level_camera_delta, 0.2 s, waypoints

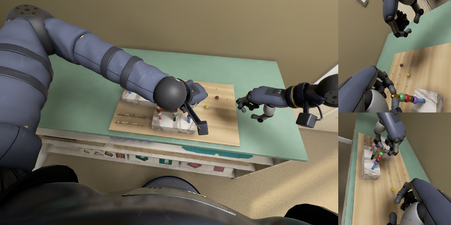R 269 449 252, -5 100 -5, -74 0 68, 9, tips 18 30 106, 18 64 108, 6 44 74, -10 40 66, -21 39 60. L 76 449 286, -9 98 18, -79 4 -61, 2, tips 18 -34 106, 19 -57 108, 6 -45 63, -10 -43 56, -22 -42 51. Base. Head 8 60. Camera 609, 0 86 50, 100 0 0

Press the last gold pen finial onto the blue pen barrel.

R500500500500500500501t500500500i500500500m500500500r500499499l500500500 L500502500500500500499t501495498i501506497m500500500r500500500l500500500 B500500500
